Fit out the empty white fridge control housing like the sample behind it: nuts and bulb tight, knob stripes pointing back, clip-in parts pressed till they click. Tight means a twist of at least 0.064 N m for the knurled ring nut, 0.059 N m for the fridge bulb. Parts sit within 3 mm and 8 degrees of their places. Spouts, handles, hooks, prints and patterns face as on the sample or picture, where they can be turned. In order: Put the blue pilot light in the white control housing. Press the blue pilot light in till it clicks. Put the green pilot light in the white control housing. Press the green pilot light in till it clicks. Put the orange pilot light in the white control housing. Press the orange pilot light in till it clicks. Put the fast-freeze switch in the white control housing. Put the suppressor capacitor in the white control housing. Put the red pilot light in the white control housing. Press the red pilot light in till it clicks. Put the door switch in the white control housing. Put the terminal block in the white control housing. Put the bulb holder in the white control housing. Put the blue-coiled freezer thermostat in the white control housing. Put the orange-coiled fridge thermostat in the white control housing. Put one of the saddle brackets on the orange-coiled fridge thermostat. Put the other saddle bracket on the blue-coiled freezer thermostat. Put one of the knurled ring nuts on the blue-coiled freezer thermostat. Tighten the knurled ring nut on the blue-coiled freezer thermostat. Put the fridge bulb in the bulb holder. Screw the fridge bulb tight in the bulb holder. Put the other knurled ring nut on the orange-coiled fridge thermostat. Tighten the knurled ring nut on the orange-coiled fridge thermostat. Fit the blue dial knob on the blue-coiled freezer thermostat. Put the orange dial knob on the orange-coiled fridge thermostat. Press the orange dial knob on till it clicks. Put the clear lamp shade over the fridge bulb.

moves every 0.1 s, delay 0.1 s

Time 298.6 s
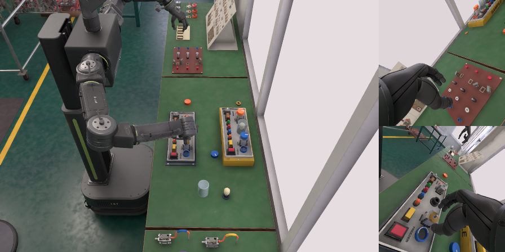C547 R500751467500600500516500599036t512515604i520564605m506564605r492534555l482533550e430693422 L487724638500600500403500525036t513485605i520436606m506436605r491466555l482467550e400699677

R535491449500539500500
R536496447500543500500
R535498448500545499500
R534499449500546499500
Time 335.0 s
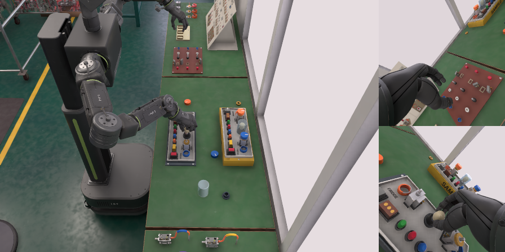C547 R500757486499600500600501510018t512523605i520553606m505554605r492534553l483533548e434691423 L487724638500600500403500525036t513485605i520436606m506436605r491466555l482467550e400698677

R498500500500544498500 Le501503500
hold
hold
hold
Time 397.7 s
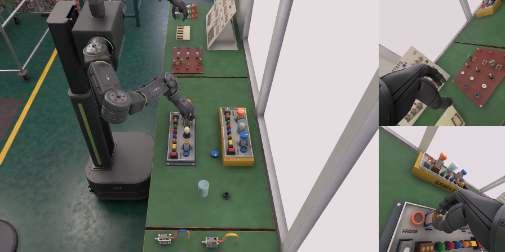C547 R500756504500600501590500455020t513522605i520554606m505555605r492535551l482534546e438692453 L487724666500600500403500525036t513485605i520436606m506436605r491466555l482467550e399699705

R500498500500475501500t500498500i500502500m500503500
R500497499500452501500t500497500i500503500m500503500
R500497498500437500500t500495500i500506500m500504500r500500501l500500501
R501497498500434499500t500497500i500506499r500500502
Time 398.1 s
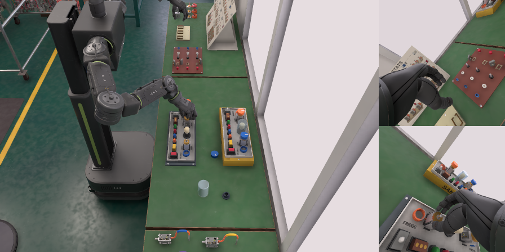C547 R500756504498600500599502490025t513519605i520557606m505558605r492535551l482534547e432692450 L487724666500600500403500525036t513485605i520436606m506436605r491466555l482467550e399699705

R502497500501436498500t500499500i500504499r500499503l500499502
R502497501501438498500i500501499l500499502
R501498502502438499500l500499502
R499498502502436499500r500500501
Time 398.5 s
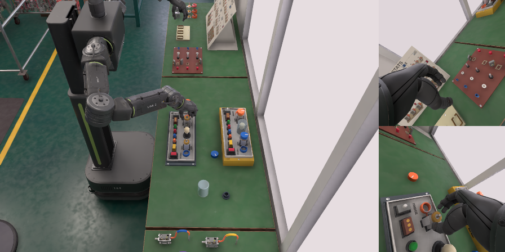C547 R500756504498600498577502564031t513517605i520561605m505561605r492534554l482533549e424692448 L486724666500600500403500525036t513485605i520436606m506436605r491466555l482467550e399699705

R498498502502433500500l500500501e535499510
R498498501502430500500
R498500500501429500500e551499521
R498502499501433500500
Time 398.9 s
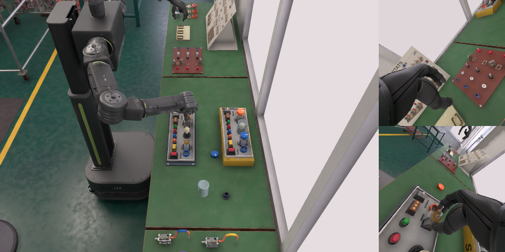C547 R500756504499600499505501600031t513518605i520561605m505561605r492534555l482533550e435692451 L486724666500600500403500525036t513485605i520436606m506436605r491466555l482467550e399699705

R499502499501453500500r500500501
R499501500501476501500
hold
R498499499
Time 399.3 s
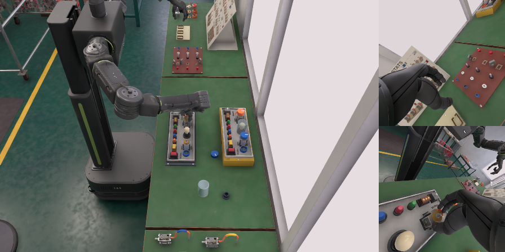C547 R500756504500600501455499589031t513518605i520561605m505561605r492534556l482533550e447692458 L487724666500600500403500525036t513485605i520436606m506436605r491466555l482467550e399699705

R498499499499500500500
hold
hold
Rt500503500i500498500m500498500
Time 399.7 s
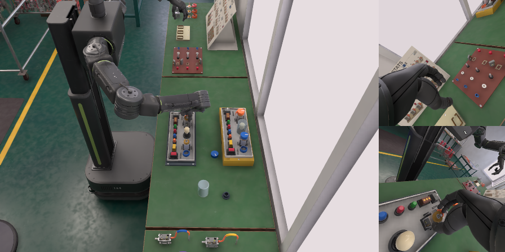C547 R500756504500600500454500589031t513518605i520561605m505561605r492534556l482533550e448692458 L486724666500600500403500525036t513485605i520436606m506436605r491466555l482467550e399699705

R499500500500501500500t500505500i500496500m500495500
R499500500500503500500t500505500
R499500500500508500500t500505500i500496500m500495500
R499499500500525500500t500505500i500496500m500495500e483497490 Le502499500
R499498500500544500500t500499500i500496500m500495500
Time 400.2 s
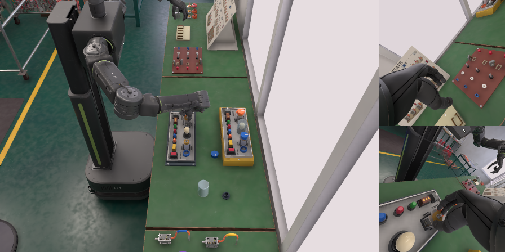C547 R500756504499600500458500591021t513522605i520557605m505556605r492534556l482533550e447692457 L486724666500600500403500525036t513485605i520436606m506436605r491466555l482467550e399699705

R498498500500555499500i499498501m500501500
R498498500501557499500t501505499i499500500m500499499r500500499l500500499
R499498501501553499500t501507499r500500498l500500498
R500498501501549499500i500499499m500497499r500500497
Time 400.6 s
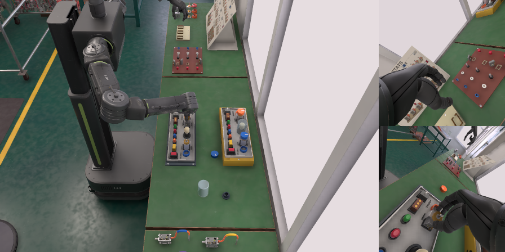C547 R500756504499600499515501599021t512522605i520555606m505555606r492534556l482533550e435692451 L486724666500600500403500525036t513485605i520436606m506436605r491466555l482467550e399699705

R500499501501545499500i500498499l500501498
R500499501501543499500t500504499
R500499501501541500500r499501499
R500499500501540500500m500497499
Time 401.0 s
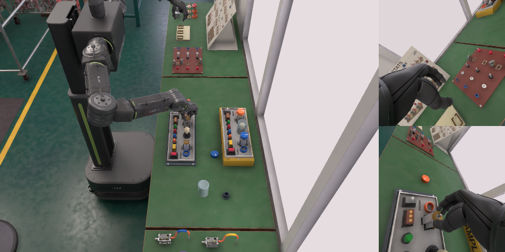C547 R500756504499600499567501574019t513523605i520555605m505555605r492534553l482534547e425692448 L486724666500600500403500525036t513485605i520436606m506436605r491466555l482467550e399699705

R500499500500540500500
R501498499500541499500
R501498499500544499500e512498503 Le501500500
R500499499500548499500
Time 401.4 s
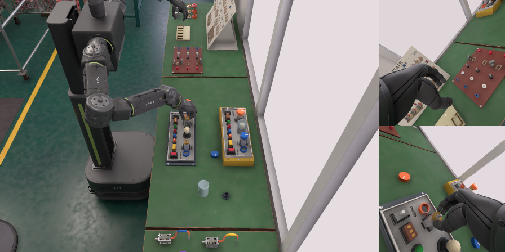C547 R500756504499600500594501534019t512523605i520555605m505555605r491535552l482534547e424693448 L486724666500600500403500525036t513485605i520436606m506436605r491466555l482467550e399699705

R499500500500554499500
R498501500500555499500e542498514
R499501500500540499500
R499501500499521499500
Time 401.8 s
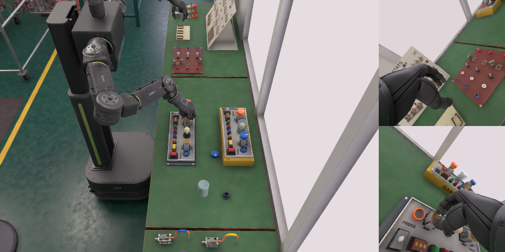C547 R500756504499600501596501472017t511524604i520554605m505554605r491535552l482534547e433692451 L486724666500600500403500525036t513485605i520436606m506436605r491466555l482467550e399699705

Rt504504499
hold
hold
Rt503503500
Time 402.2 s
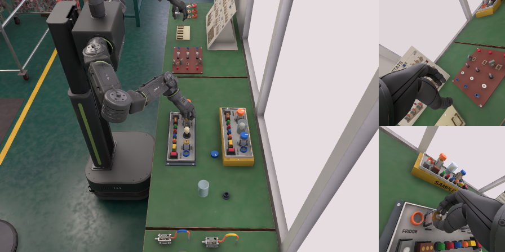C547 R500756504501600500589499455017t510524604i520554605m505554605r491535552l482534547e438692453 L486724666500600500403500525036t513485605i520436606m506436605r491466555l482467550e399699705

R499501500500499501500t501501500m500499500
Rt500499500i500501500m500501500
R499500499501495501500t500499500i500502500m500502500
R500499499501475501500t500498500i500503500m500502500
R500498499500454501500t500497500i500503500m500503500
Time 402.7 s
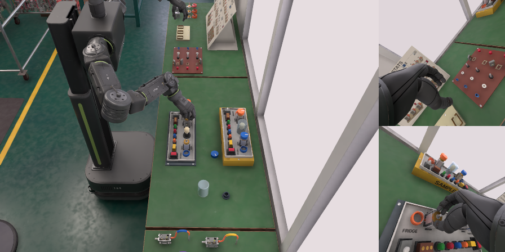C547 R500756504500600500590500457019t510523604i520555605m505555605r491535552l482534547e438692453 L486724666500600500403500525036t513485605i520436606m506436605r491466555l482467550e399699705

R500498499500440500500t500496500i500503500m500504500
R501497499500436499500t500496500
R502497499501437498500t502498500i500502500m500503500r500500501l500500501
R502497500502439498500t502499500r500500502l500499502
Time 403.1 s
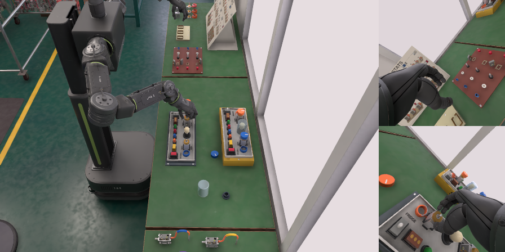C547 R500756504498600499598503519027t510519604i520558605m505559605r491535552l482534547e426692449 L486724666500600500403500525036t513485605i520436606m506436605r491466555l482467550e399699705

R501498501502440499500t502499500r500499503l501499502
R500498502501439499500i500501500r500500502l501499502
R499498502501437499500r500500501e533497509
R498499501502434500500t501500500
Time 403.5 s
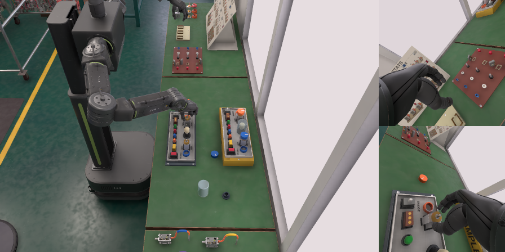C547 R500756504499600498559502581029t512518604i520560605m505560605r491534555l482533549e427692449 L486724666500600500403500525036t513485605i520436606m506436605r491466555l482467550e399699705

R498500499502432500500e548498518
R498502499501435500500
R499503499501454500500
R499503499
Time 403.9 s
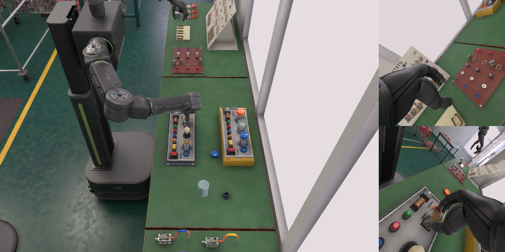C547 R500756504500600500482500598030t513518604i520560605m505561605r491534555l482533550e442691454 L487724666500600500403500525036t513485605i520436606m506436605r491466555l482467550e399699705

hold
R498501499
hold
hold
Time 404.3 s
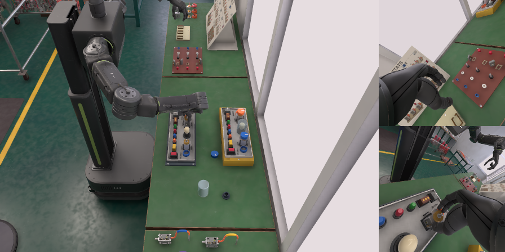C547 R500757504500600500463500593030t513518604i520560605m505561605r491534555l482533550e446692457 L486724666500600500403500525036t513485605i520436606m506436605r491466555l482467550e399699705

hold
Rt500502500i500499500m500497500
Rt500504500i500497500m500495500
R499499500500501500500
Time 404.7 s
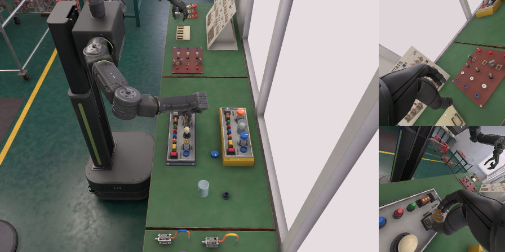C547 R500757504499600500463500593029t513518604i520560605m505560605r491534555l482533550e446692457 L487724666500600500403500525036t513485605i520436606m506436605r491466555l482467550e399699705

Rt500504500i500497500m500495500
R499500500500502500500i500497501m500495500
R499500499500503500500t500503501i500497501m500497500
R499500499500508500500t500499500i500496500m500500499
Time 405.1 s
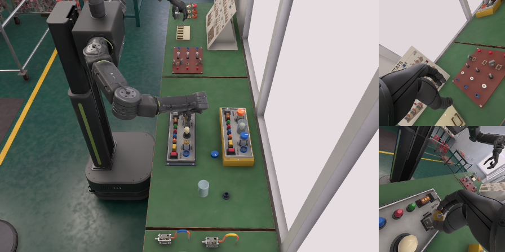C547 R500757504499600500464500593021t513522604i520557605m506555606r491534555l482533550e446692457 L486724666500600500403500525036t513485605i520436606m506436605r491466555l482467550e399699705

R499499499500513499500i500494500
R499500499500516499500t500503499i500498499m500498499
R499499500500517500500t501512497i499495498m500493498r500500499l500500499
R499500500500517500500t502520495i498492497m499490497r500500497l500500498e490497494
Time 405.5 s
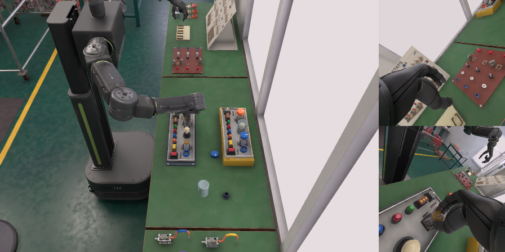C547 R500757504500600500477500597020t512521604i521554606m506556605r491534555l482533550e443692455 L486724666500600500403500525036t513485605i520436606m506436605r491466555l482467550e399699705

R499499500500517500500t503520494i498490497m499489496l501500498
R499499500500517500500l501500498
R499499500500516500500t504519494m500489496r500500498l501501498
R499499500501513500500t504521493i498490497r500500498
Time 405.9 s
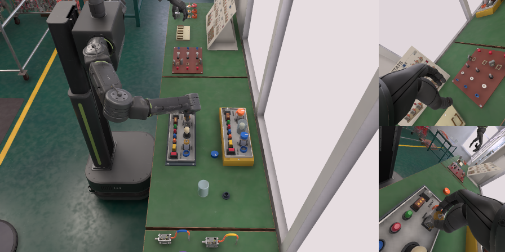C547 R500757504499600500498500600017t511524604i520553605m505554605r491534552l483533548e439691453 L486724666500600500403500525036t513485605i520436606m506436605r491466555l482467550e399699705

R500499500500509499500t505522492m500488495r500500498l500500498
R500499500500507499500r500500498l500500498
R500499500500506500500r500500498
R499499500500506500500
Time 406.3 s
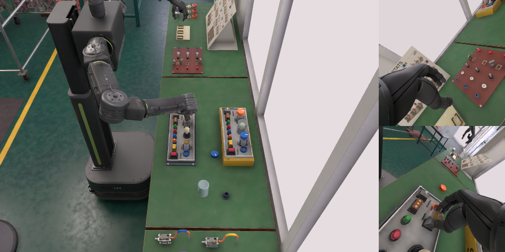C547 R500757504500600500511500599017t511524604i520553605m506554605r492534550l482533545e436691452 L486724666500600500403500525036t513485605i520436606m506436605r491466555l482467550e399699705

R499499500500505500500i498489496r500501498l500501498
R499499500500505500500
R499499499500506500500
R499499500500499500500
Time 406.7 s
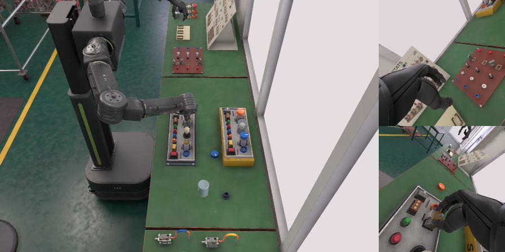C547 R500757504499600500517500598017t511524604i520553605m506554605r492535548l482534543e434691451 L486724666500600500403500525036t513485605i520436606m506436605r491466555l482467550e399699705

hold
Rt506522492m498487494r500501499l500501500
hold
hold
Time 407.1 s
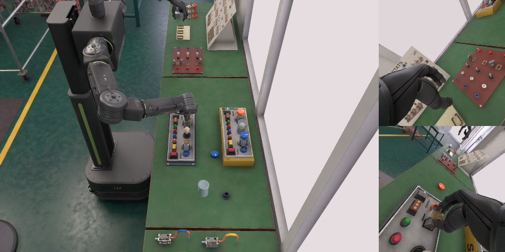C547 R500757504499600500516500599017t511524604i520553605m506554605r492535548l482535543e435691451 L486724666500600500403500525036t513485605i520436606m506436605r491466555l482467550e399699705

R499499500500502500500
R499499500500505500500
R499499500500507500500
R499499500500507499500
